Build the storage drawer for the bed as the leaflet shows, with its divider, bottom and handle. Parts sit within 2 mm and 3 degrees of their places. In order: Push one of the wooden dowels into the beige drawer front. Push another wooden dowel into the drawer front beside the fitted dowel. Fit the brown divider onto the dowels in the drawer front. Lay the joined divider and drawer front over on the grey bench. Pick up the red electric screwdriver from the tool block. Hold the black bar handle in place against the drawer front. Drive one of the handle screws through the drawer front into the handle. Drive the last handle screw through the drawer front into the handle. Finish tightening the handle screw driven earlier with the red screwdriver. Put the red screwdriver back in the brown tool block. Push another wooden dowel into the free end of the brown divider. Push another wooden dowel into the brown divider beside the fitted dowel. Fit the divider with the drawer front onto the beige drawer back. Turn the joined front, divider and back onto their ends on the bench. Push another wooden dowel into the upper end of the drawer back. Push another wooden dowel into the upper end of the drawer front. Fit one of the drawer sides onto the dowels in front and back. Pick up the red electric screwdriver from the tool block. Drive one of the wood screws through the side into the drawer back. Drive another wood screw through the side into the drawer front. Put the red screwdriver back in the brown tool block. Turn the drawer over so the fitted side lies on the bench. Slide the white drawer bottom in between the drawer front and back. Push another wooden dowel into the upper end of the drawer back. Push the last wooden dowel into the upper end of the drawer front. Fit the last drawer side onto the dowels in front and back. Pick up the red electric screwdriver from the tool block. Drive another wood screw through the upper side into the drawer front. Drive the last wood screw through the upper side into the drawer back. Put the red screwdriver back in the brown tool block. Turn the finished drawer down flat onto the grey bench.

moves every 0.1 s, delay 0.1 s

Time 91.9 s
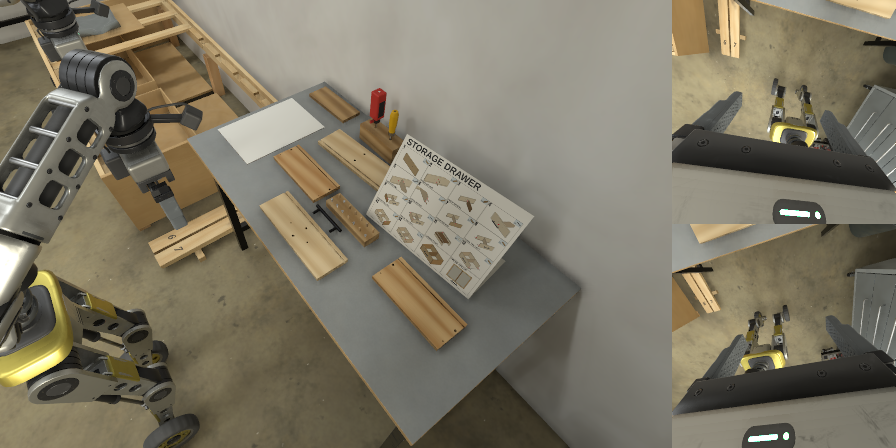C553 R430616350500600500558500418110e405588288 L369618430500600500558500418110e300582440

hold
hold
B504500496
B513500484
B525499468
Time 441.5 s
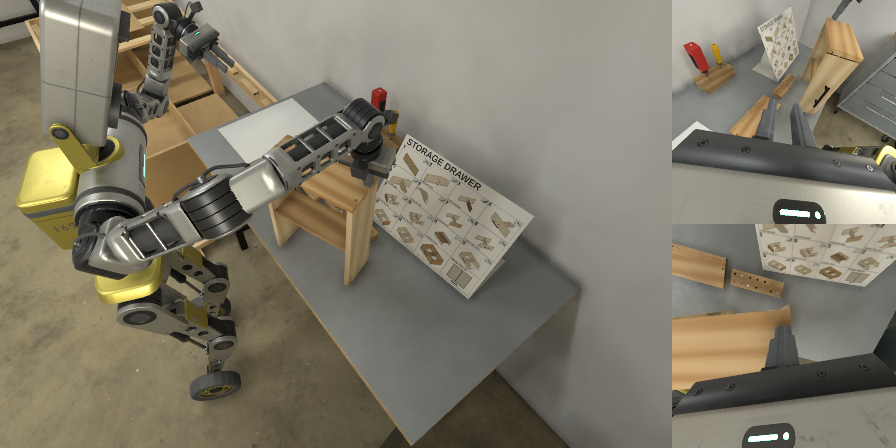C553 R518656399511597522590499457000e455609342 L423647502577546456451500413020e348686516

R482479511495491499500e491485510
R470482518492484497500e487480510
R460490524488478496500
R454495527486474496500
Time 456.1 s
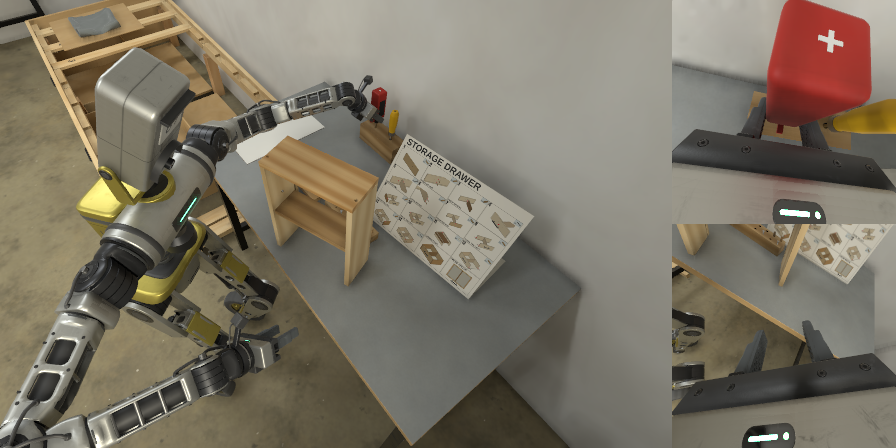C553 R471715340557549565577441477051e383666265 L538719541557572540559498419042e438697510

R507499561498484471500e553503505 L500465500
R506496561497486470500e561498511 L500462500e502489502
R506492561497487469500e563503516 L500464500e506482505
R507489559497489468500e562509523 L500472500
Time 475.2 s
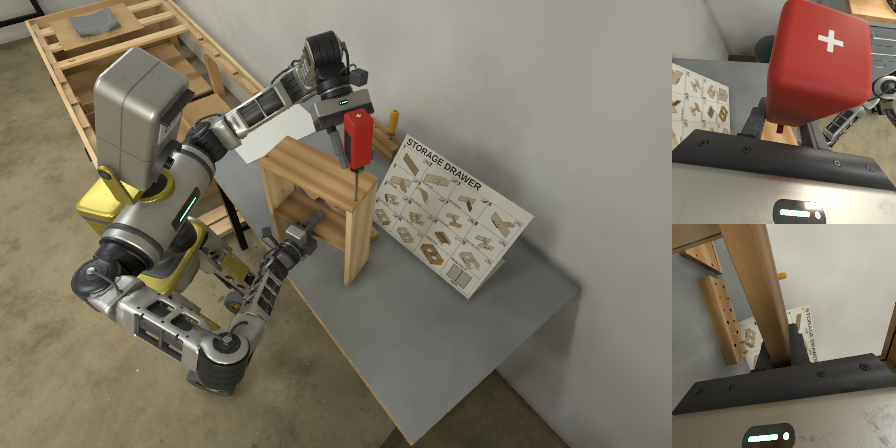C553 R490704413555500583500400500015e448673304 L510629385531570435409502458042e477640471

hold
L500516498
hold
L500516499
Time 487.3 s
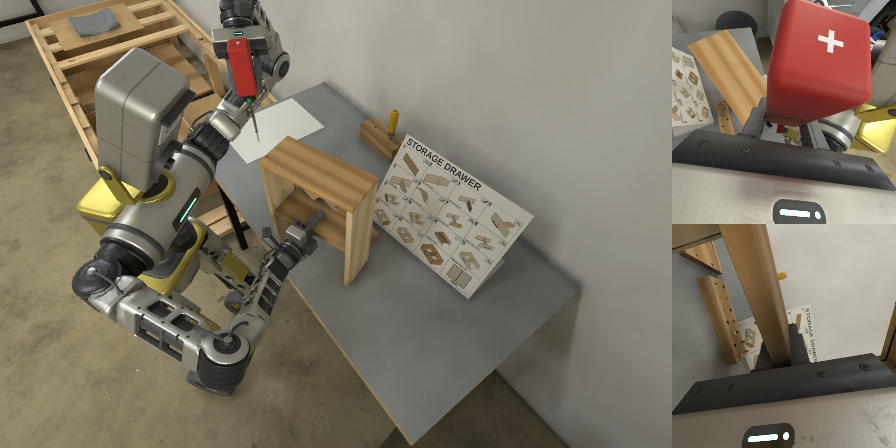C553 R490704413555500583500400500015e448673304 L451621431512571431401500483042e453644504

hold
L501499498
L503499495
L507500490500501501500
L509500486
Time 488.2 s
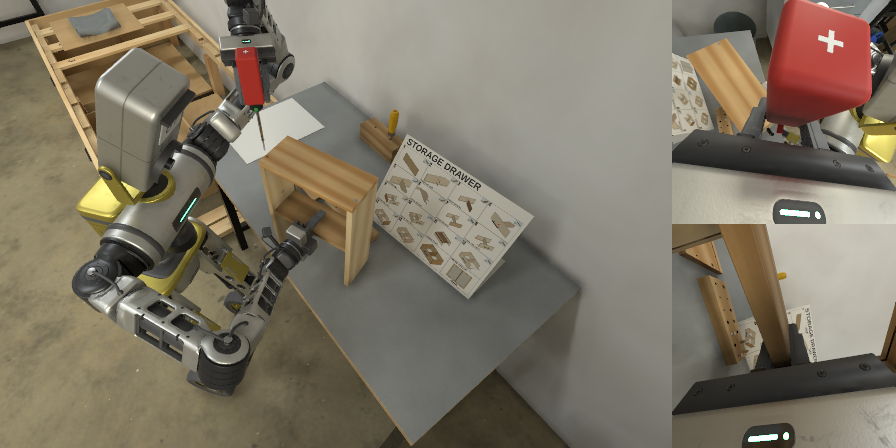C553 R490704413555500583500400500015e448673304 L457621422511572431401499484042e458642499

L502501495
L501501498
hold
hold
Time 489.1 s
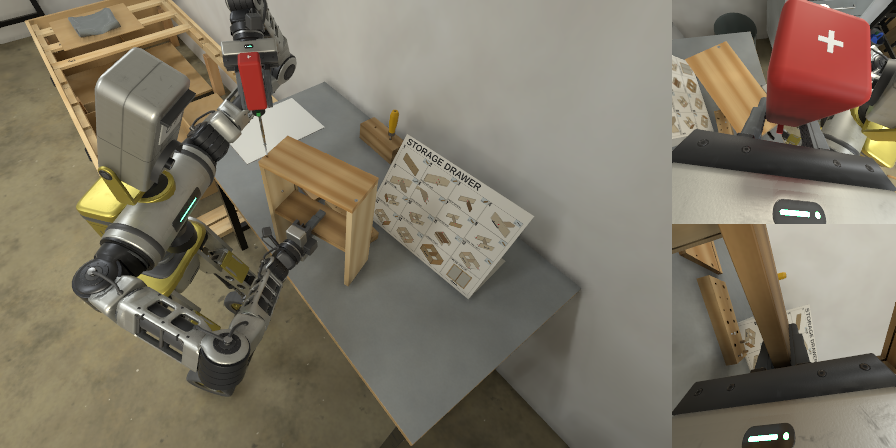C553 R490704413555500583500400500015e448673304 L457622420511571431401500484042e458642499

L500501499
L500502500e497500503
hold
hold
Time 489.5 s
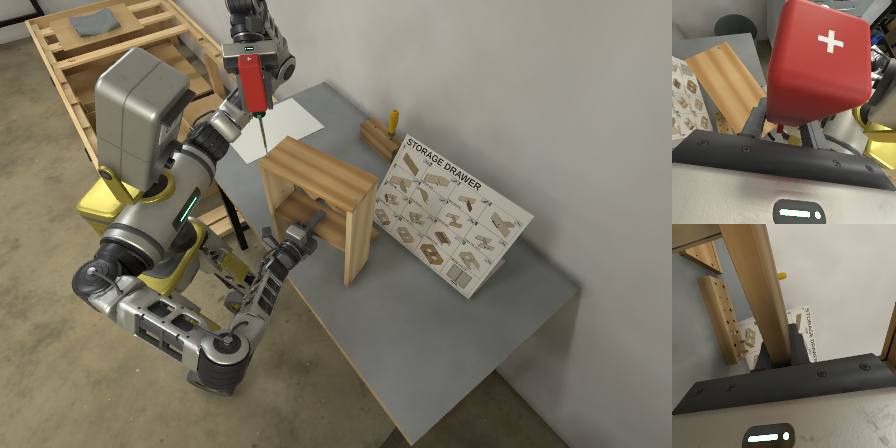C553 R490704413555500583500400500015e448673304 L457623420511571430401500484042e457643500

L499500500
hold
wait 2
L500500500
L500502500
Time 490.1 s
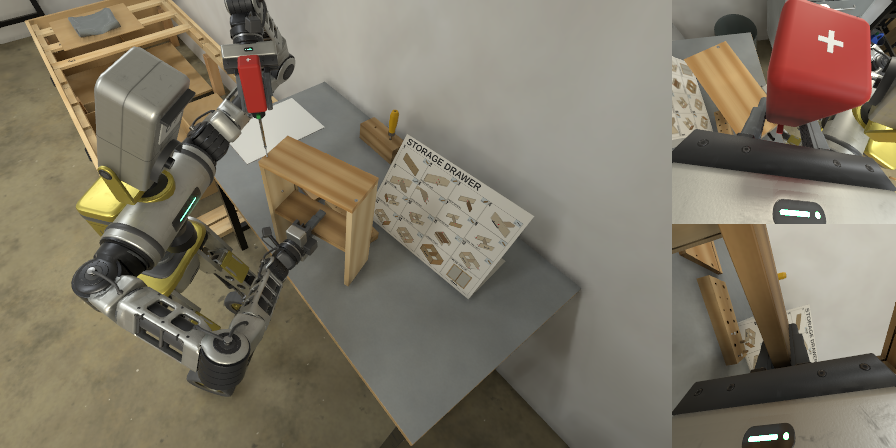C553 R490704413555500583500400500015e448673304 L457623420511571430401500484042e457643500

L500505501
L499507501
L499507500
L499508500501500500500
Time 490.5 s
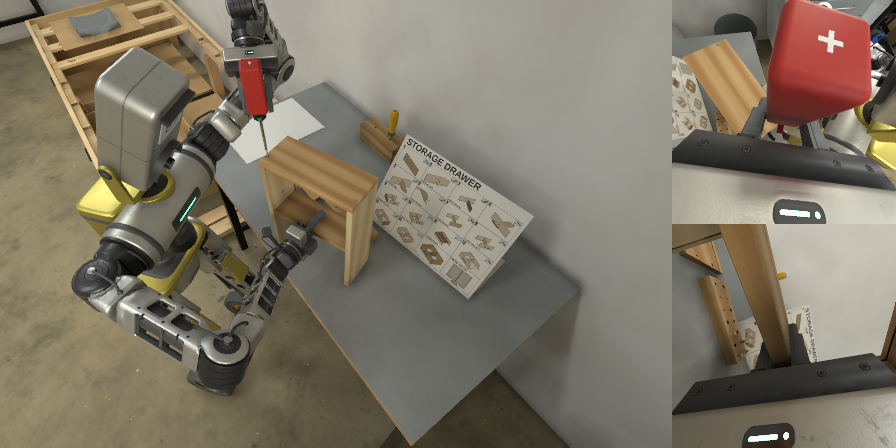C553 R490704413555500583500400500015e448673304 L457626420511571430401500484042e457644501

L500508501
L500509501502500501500
L500511500503500501500
L500513500
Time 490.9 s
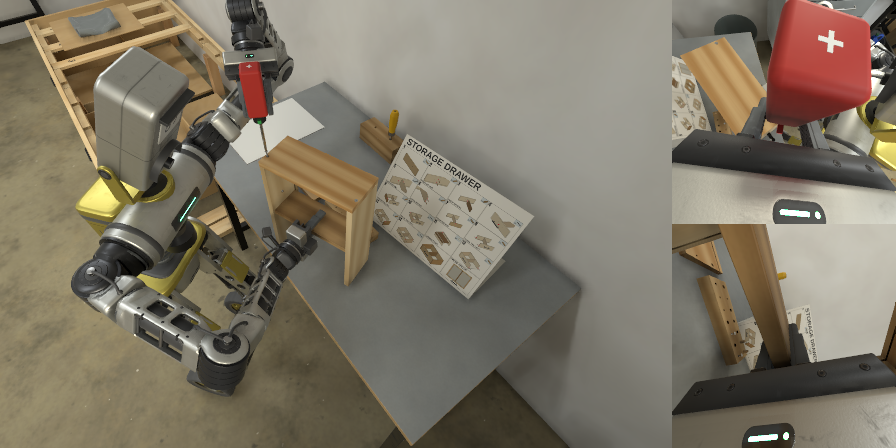C553 R490704413555500583500400500015e448673304 L457627420512570430401500483042e456646503

L500514500
hold
L501514499
hold
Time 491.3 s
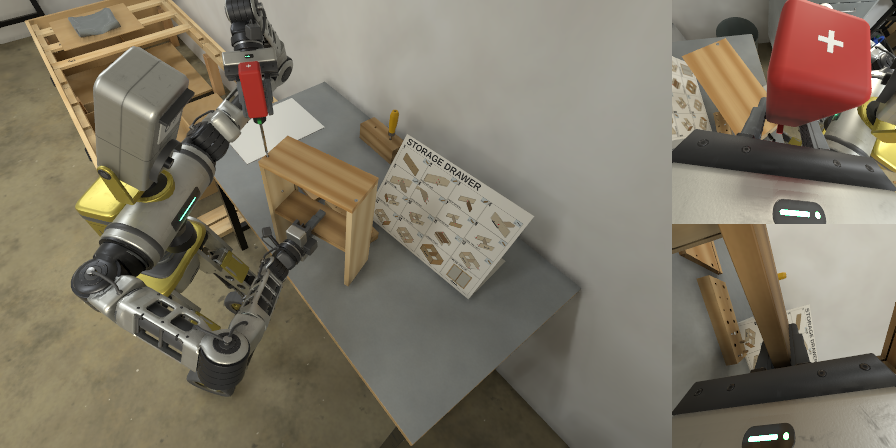C553 R490704413555500583500400500015e448673304 L457627421513569429401501483042e455647503

L500514499
L500514499
L500514499505501502500
L500514499
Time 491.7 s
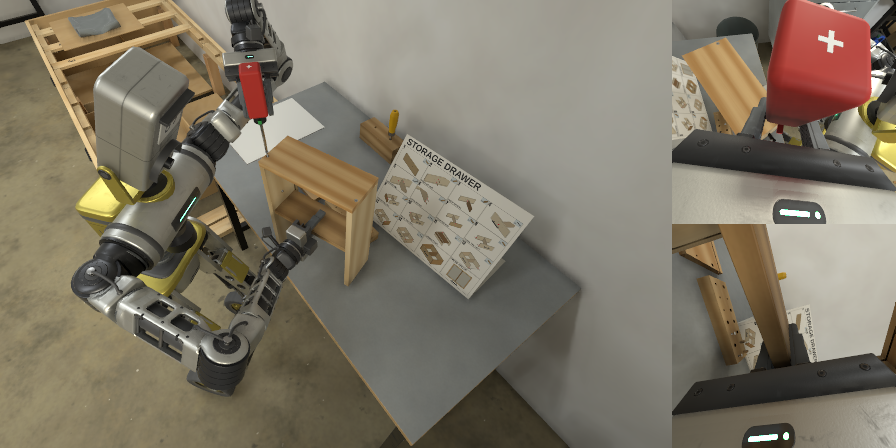C553 R490704413555500583500400500015e448673304 L457628421513569429401501483042e455647503

L500514499
L500514499
L500514499
L500514499
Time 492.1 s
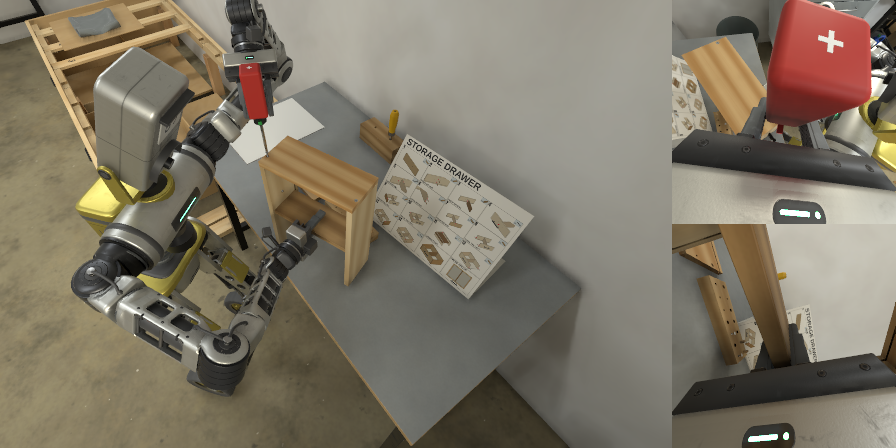C553 R490704413555500583500400500015e448673304 L457628421513570429402501483042e455647503

L500514499
L500514499
L500514499
L500514499
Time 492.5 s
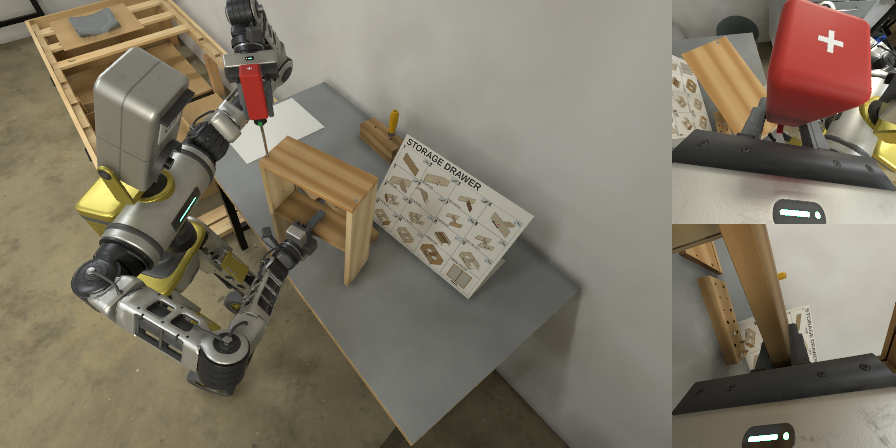C553 R490704413555500583500400500015e448673304 L457628421513570429402501483042e455647504

L500515499
hold
hold
L500515499
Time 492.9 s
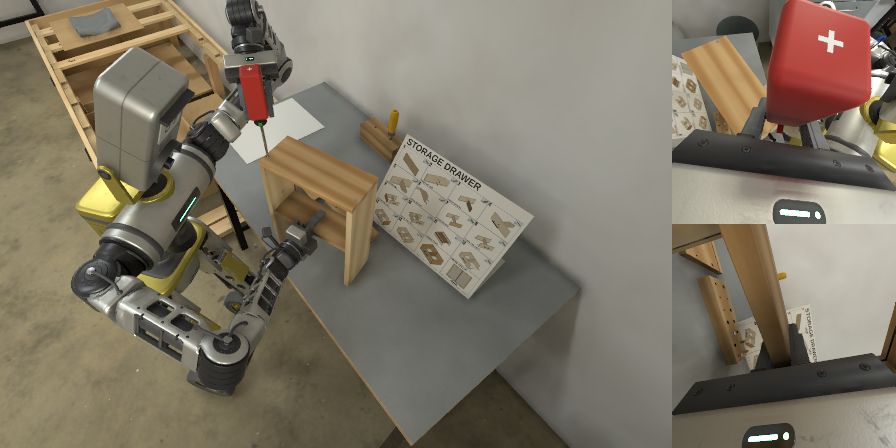C553 R490704413555500583500400500015e448673304 L457629421513569429402501482042e455648504

hold
hold
L500515499
hold
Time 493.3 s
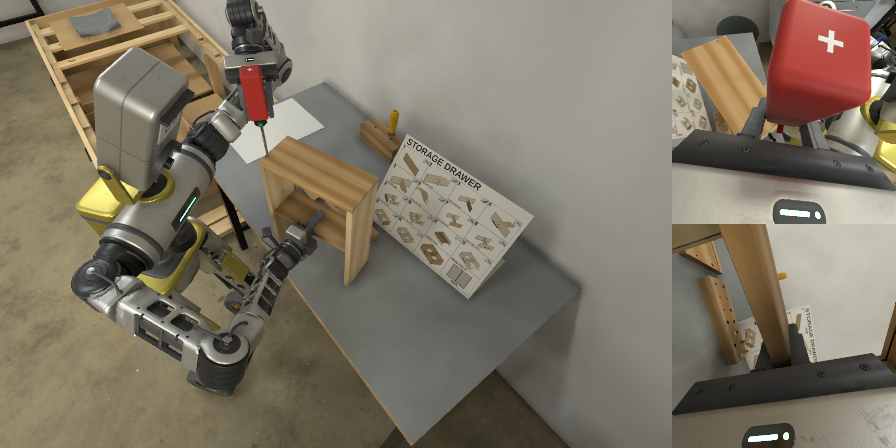C553 R490704413555500583500400500015e448673304 L457629421513569429402501482042e455648504

L500515499
hold
L500515499
hold
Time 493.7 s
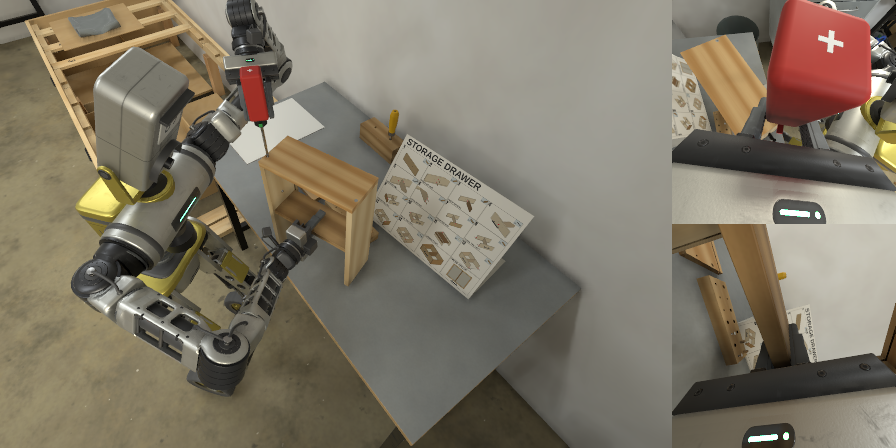C553 R490704413555500583500400500015e448673304 L457630421513569429402501482042e455648504

L500515499
hold
L500515499
L500515499
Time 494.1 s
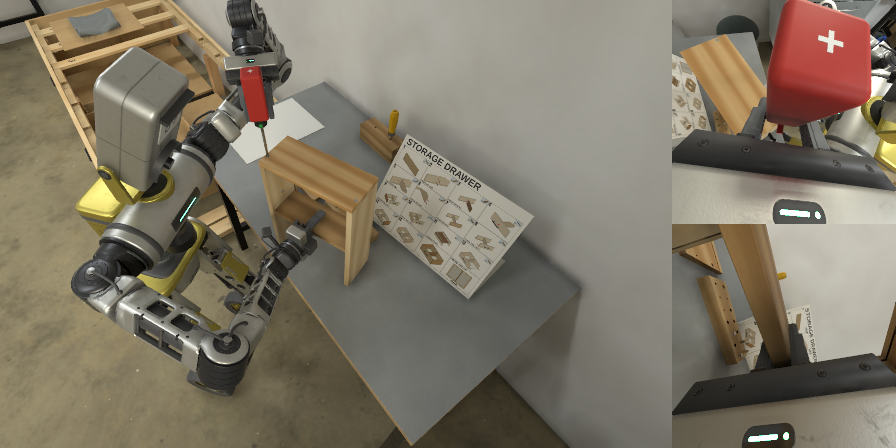C553 R490704413555500583500400500015e448673304 L457630421513569429402501482042e455648504

L500515499
L500515499
L500515499
L500515499
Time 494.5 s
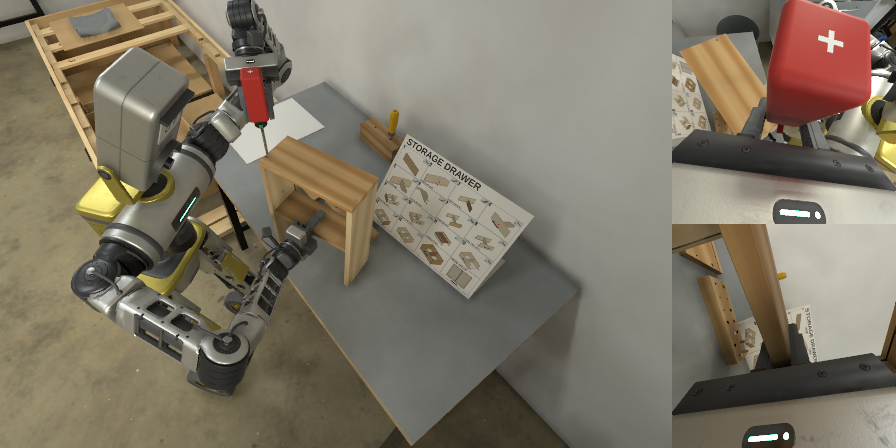C553 R490704413555500583500400500015e448673304 L457630421513569429402501482042e454649505

L500515499
L500515499
L500516499
hold
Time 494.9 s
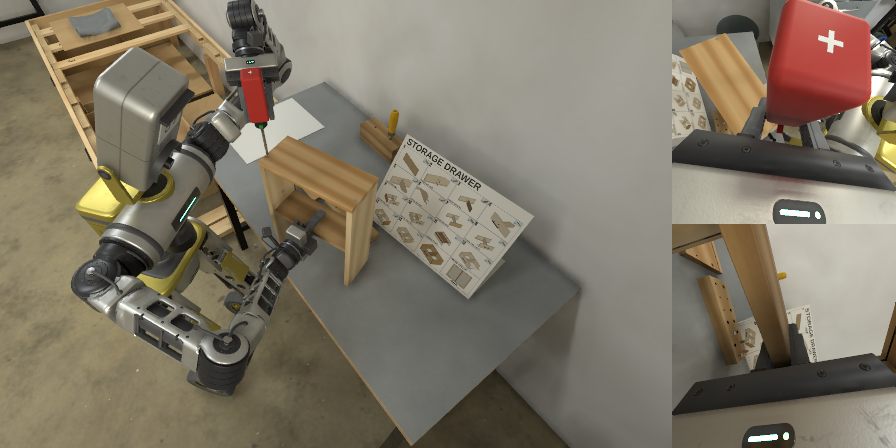C553 R490704413555500583500400500015e448673304 L457631421514569429402501482042e454649505

hold
L500516499
hold
L500516499
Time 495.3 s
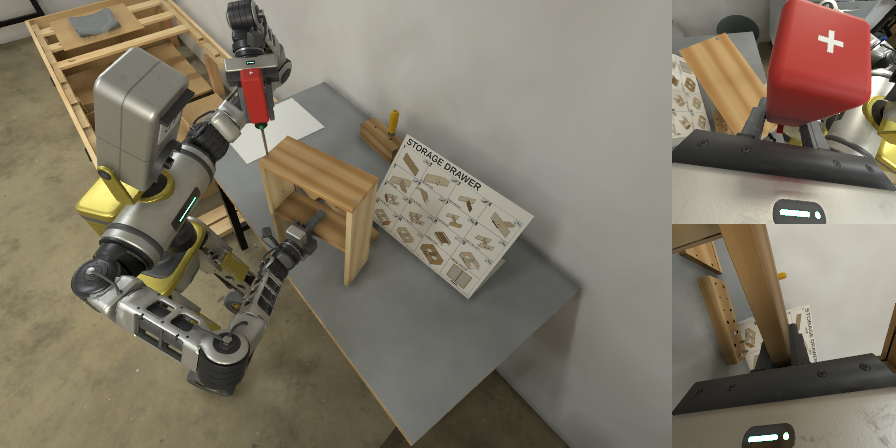C553 R490704413555500583500400500015e448673304 L457631421514569429402501482042e454649505

L500516499506502502500
hold
hold
L499516499
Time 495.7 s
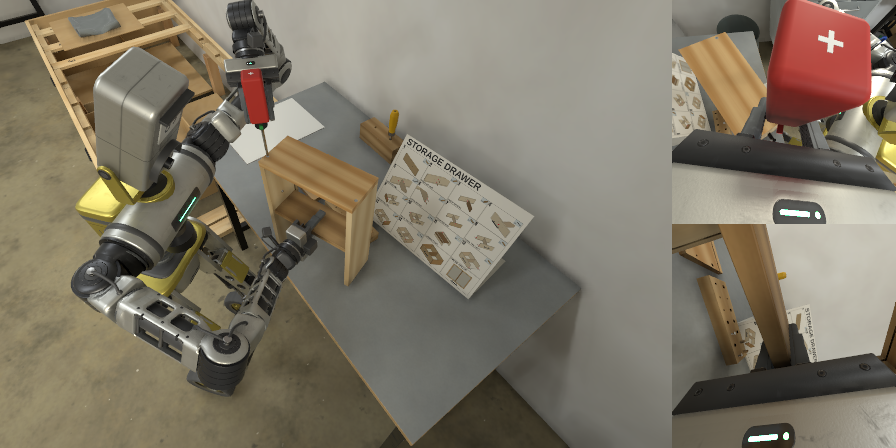C553 R490704413555500583500400500015e448673304 L457631421514570429402501482042e454649505

hold
hold
L500515499
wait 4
L500513499
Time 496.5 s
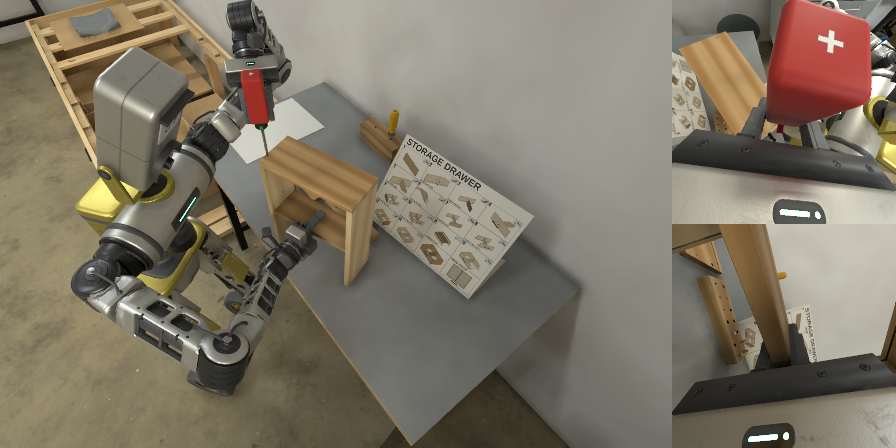C553 R490704413555500583500400500015e448673304 L457631421514570430402501481042e454649505

L500511499
L499506499504502502500
L499499499502502501500
L500491500501502501500
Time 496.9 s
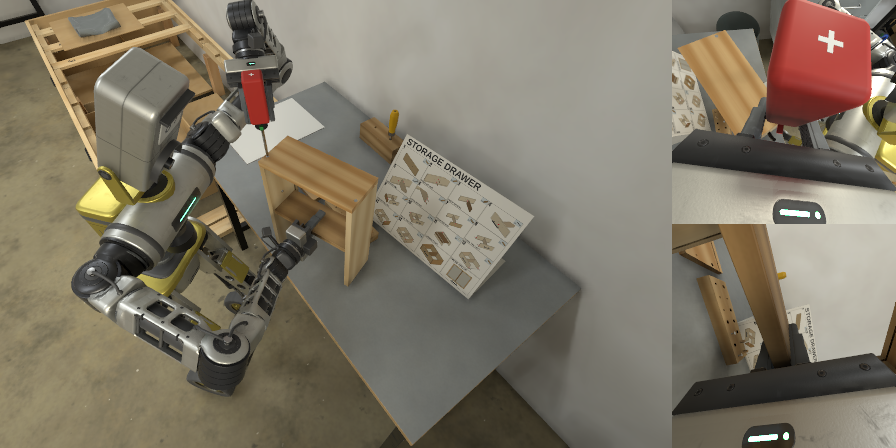C553 R490704413555500583500400500015e448673304 L457631420513571431402500482042e455648504

L502482503499500502500
L508480512496493504500
L516484523493487506500e487504511
L526492536490480510500
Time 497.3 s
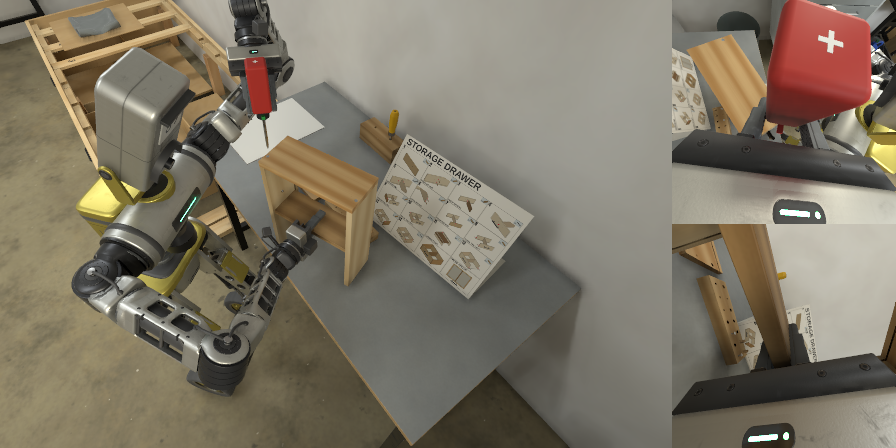C553 R490704413555500583500400500015e448672304 L461624425515568429404493474042e454647504

L534501544488474513500
L537510548489471513500
L537514550491470512500
L537517550493470512500
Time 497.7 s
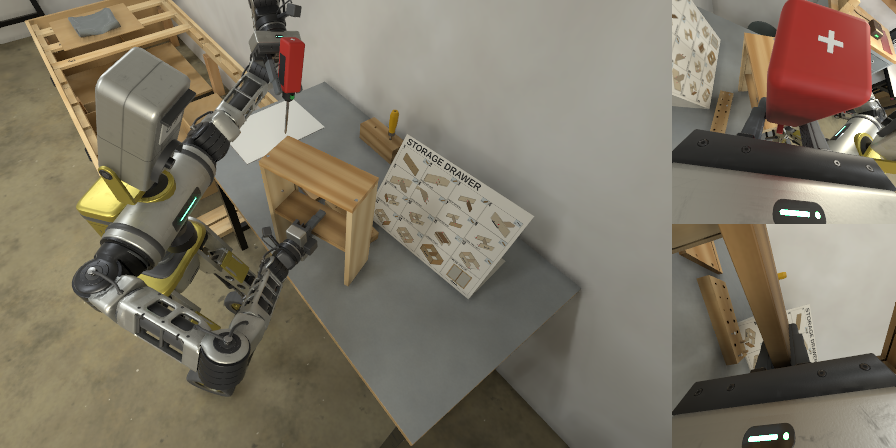C553 R490704413555500583500400500015e448672304 L477627445532561428425470441042e443658513

L537520550495470511500
L537524550497470510500
L536526550499471509500
L534529549501472507500
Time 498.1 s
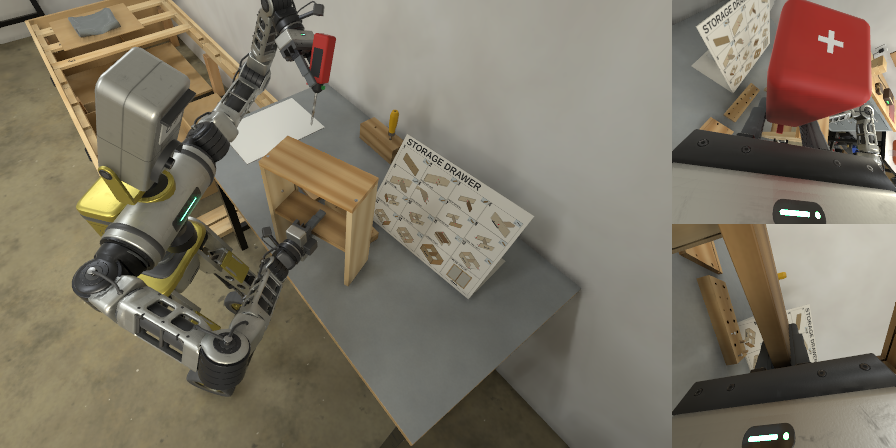C553 R490704413555500583500400500015e448672304 L492637467551564442462456418042e434665518

L533531548503473506500
L532532548504474505500
L532534548506475505500
L531536547508476504500e493504502
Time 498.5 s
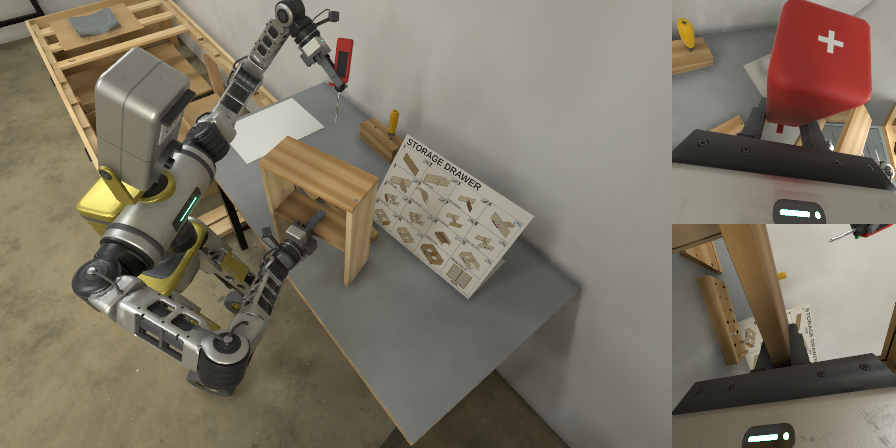C553 R490704413555500583500400500015e448673304 L506651488562571468500459409042e428667519

L530537546509477503500e496504502
L529538545510479502500e497502502
L528539544512480502500e498500501
L527540543513482501500e501499501
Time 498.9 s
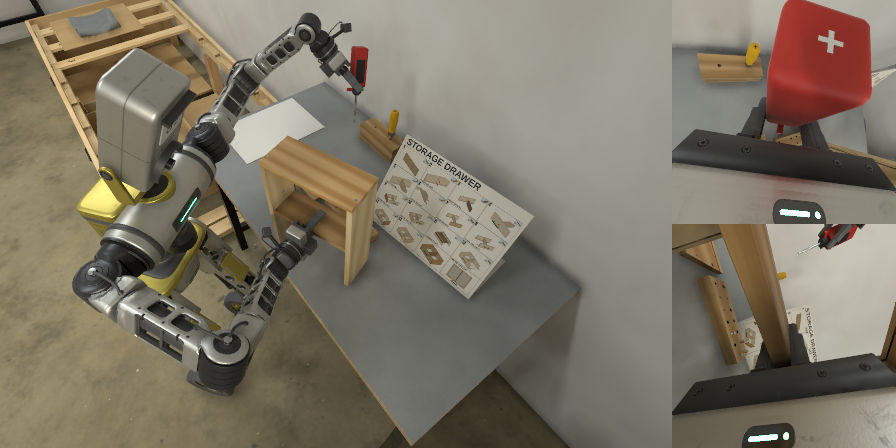C553 R490704413555500583500400500015e448673304 L519668507564577499531472409042e426668520

L526540542514484500500e504499500
L526541541514485500500e507499500
L525541539514487500500e511498498
L522539533513490500500e512499498
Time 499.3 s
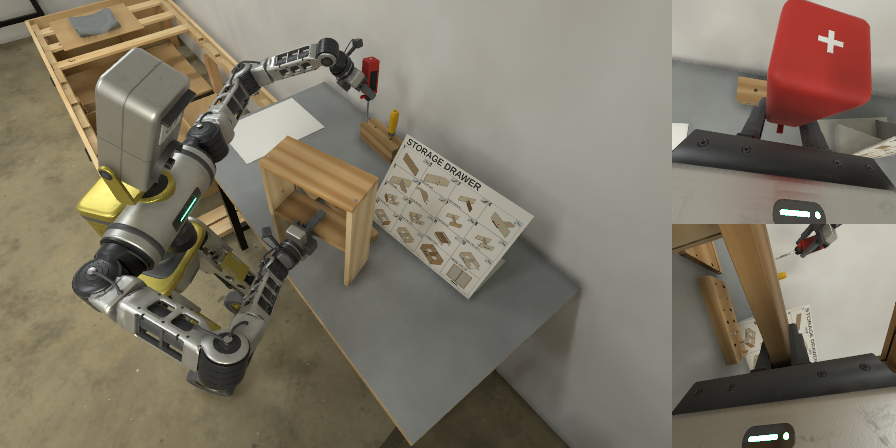C553 R490704413555500583500400500015e448673304 L529686526560575528552490415042e429668519

L518535526511493500500e512500497
L512528517507496500500e509501498
L508521510504498499500
L504513504
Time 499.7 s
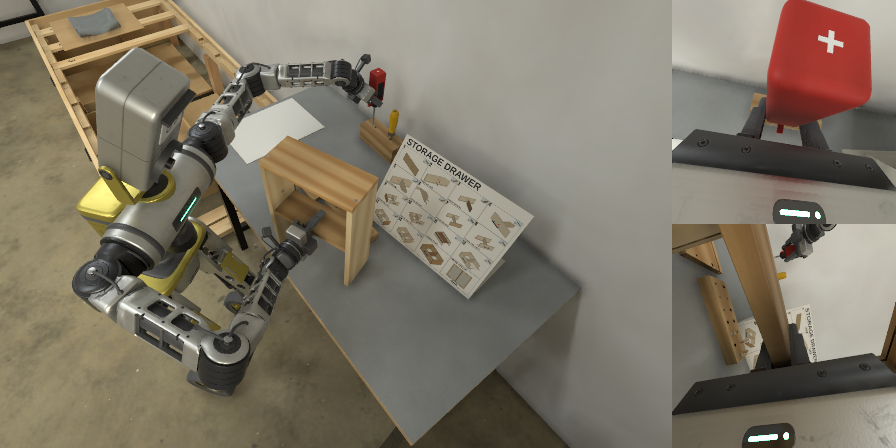C553 R490704413555500583500400500015e448673304 L535699535557572541559499419042e432668518

L502508501
L501503500
hold
hold
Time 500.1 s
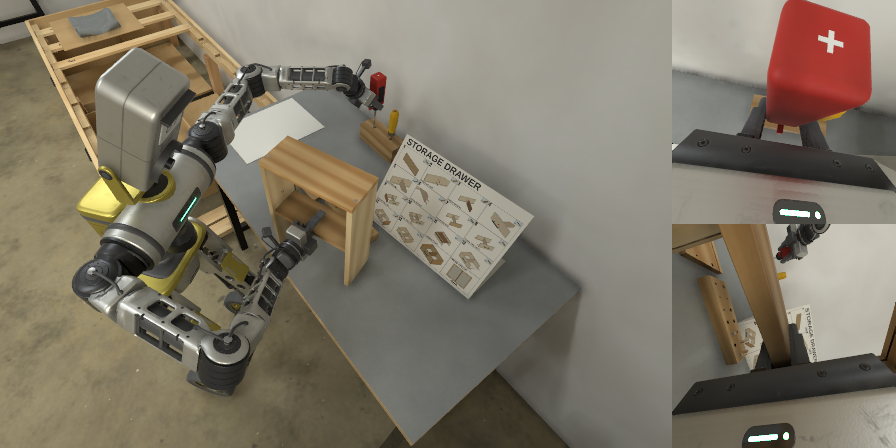C553 R490704413555500583500400500015e448673304 L535702536557571541559500419042e432668518

hold
hold
hold
L500498499
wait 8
L501500501
L502500504
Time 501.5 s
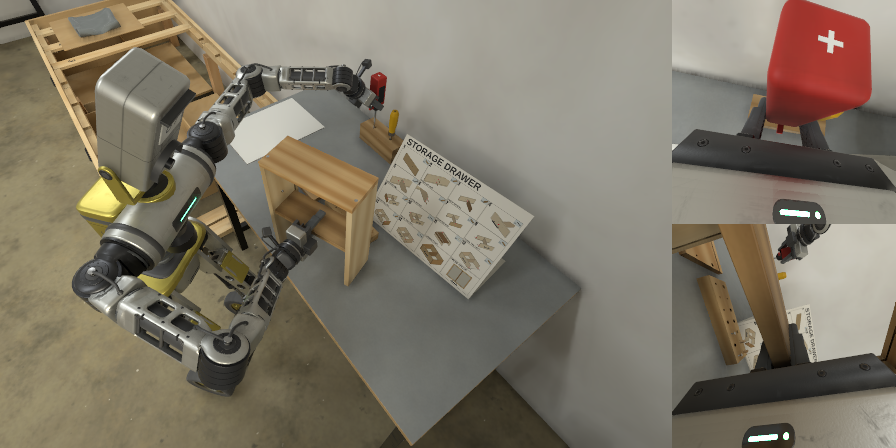C553 R490704413555500583500400500015e448673304 L536702535557571541559500419042e432668518

L503501507
L504501510
L504502510
L503503509500500501500
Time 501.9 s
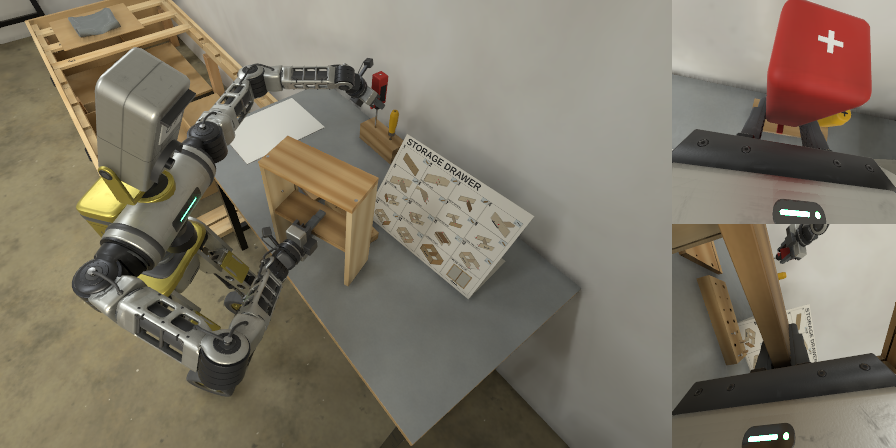C553 R490704413555500583500400500015e448673304 L538703539557571541559500419042e434668518

L502504506
L502504503
L501504501
L500504500
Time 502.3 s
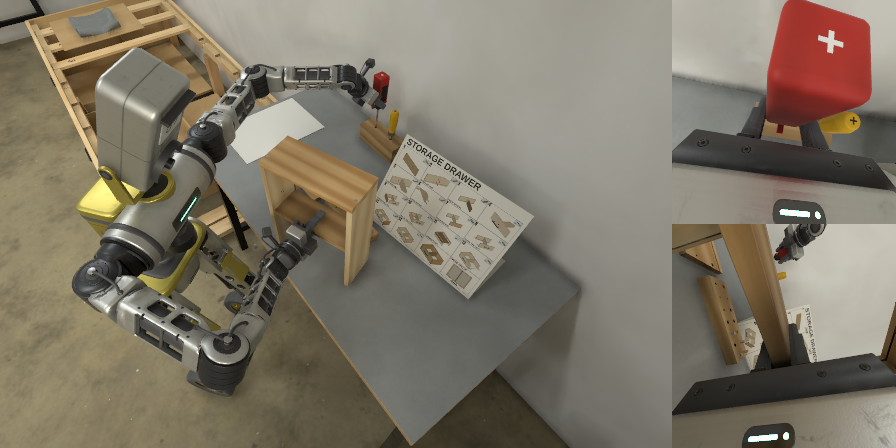C553 R490704413555500583500400500015e448673304 L539705541556572541559500419042e435668517

L499503500
hold
hold
hold
R500495500 L499504500
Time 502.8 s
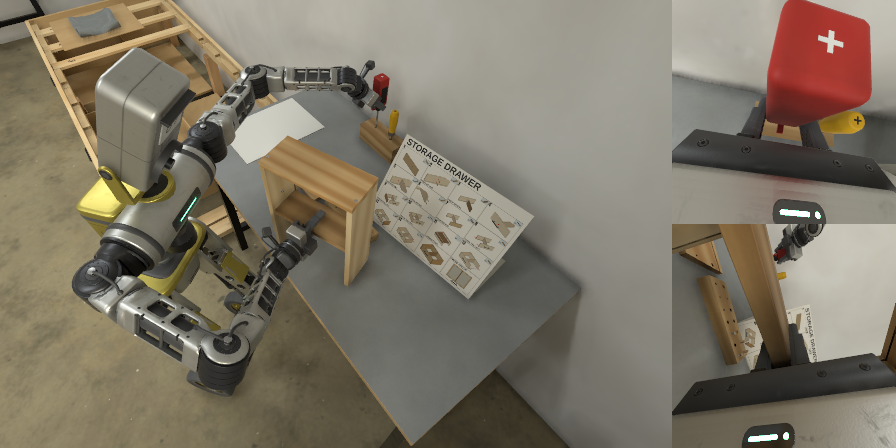C553 R490704413555500583500400500015e448673304 L538706541556572541559500419042e435668517

R500490500e501487501 L499510500
R500481500501500502500 L499518500
R499471500505500503500 L499522499
R499468499510500509500 L499524499
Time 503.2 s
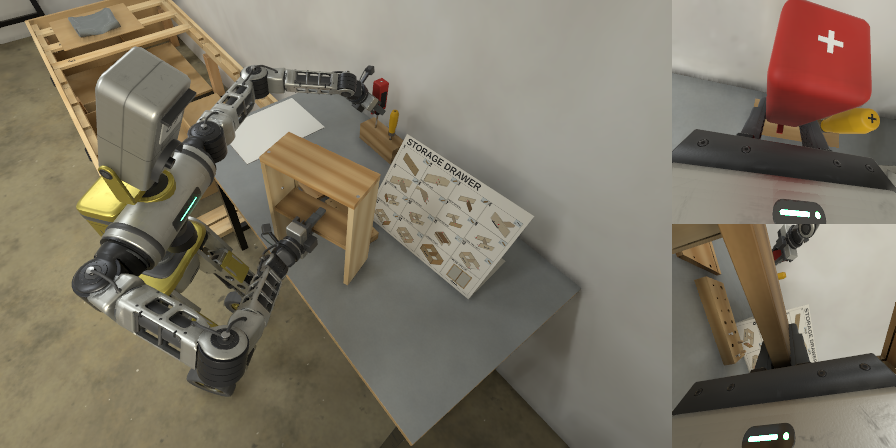C553 R490699413555501583504400499015e448667303 L538714541556572541559500419042e435669517

R500469499514501514500 L500520500
R501472498518501518500e496504494 L499513500
R500476499519501519500 L499506500500500499533
R501479498519501519500 L500502500
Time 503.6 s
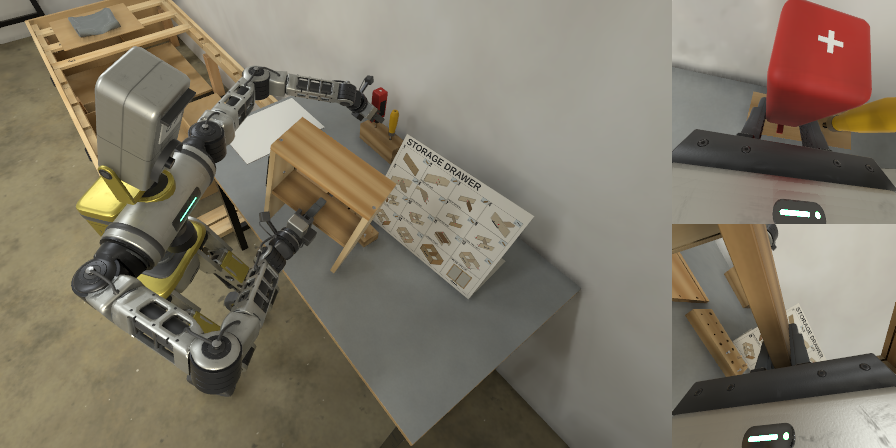C553 R491689413556496582529408476015e446668300 L538720541557572541559500419059e436669517

R500480499518501519500 L499500500
R500482499518501520500 L496496498
R500482499519500520500e497511496 L492491495
R500484499519500519500e498511498 L486483490
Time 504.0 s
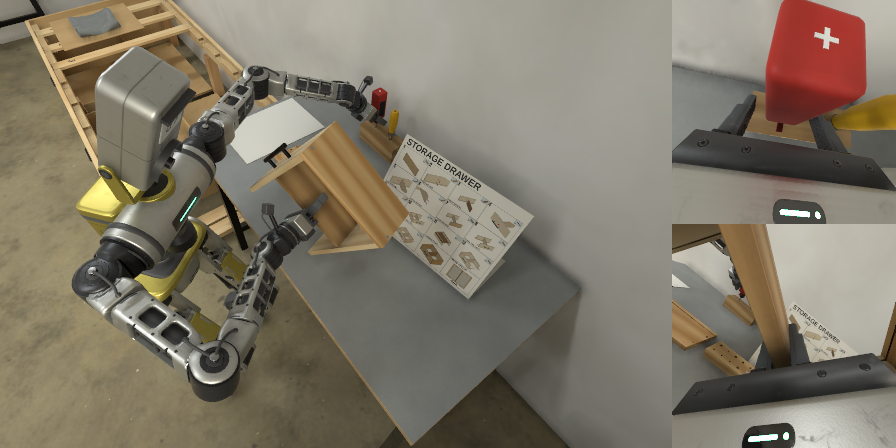C553 R491683412559493580556432453015e445674298 L537719540557571541559500419075e434668518

R500485499518501518500 L481478485499500501500
R500487499517501519500 L475478478495500502500
R500488499518500518500e499507500 L471481471489500504500e478502505
R501490498518501518500e498515501 L466485462483501506500
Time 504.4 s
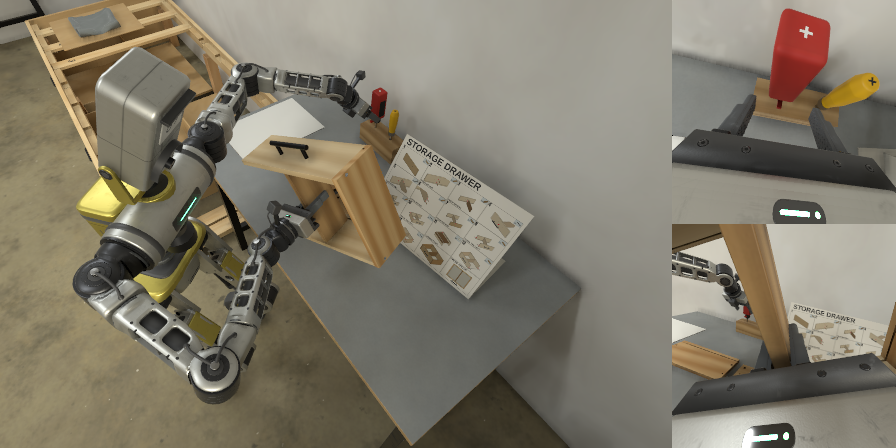C553 R491679411563490577571468438015e444679298 L527710531555576535559495419075e425668520

R500491499518501518500e497521502 L463489454478502508500
R499493499518500519500e497520503 L461491450476504510500
R500493499518500518500e497518503 L461491448475507511500
R501496498517501518500e497518504 L460491448475509511500
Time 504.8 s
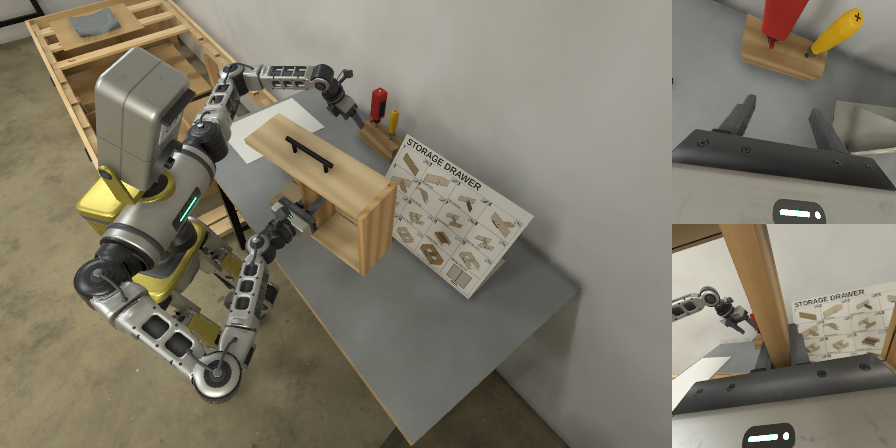C553 R492677411567490573574510434015e442688299 L511706511545589505556476421075e417669521

R500497499517501517500e496520504 L460490448476511511500
R500499499518501518500 L460489450477514510500
R500500499518501518500e495520506 L464489453479515509500
R500501498518501518500 L472491464484512507500
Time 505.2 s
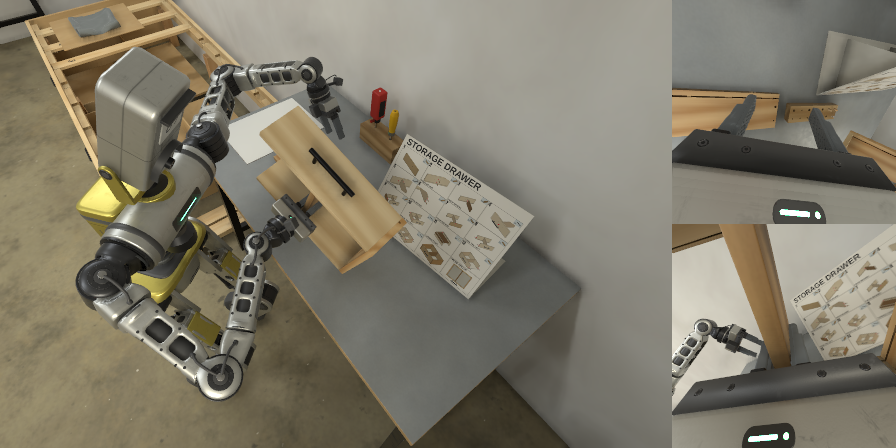C553 R492679410572491569563550441015e440698302 L495701490530590469546458422075e411671521

R500502499518501517500 L481494476489508505500
R500505498518502517500e492523509 L490497489494504502500
R500507498518502517500e491522509 L497499496
R500507499518501517500e489523510
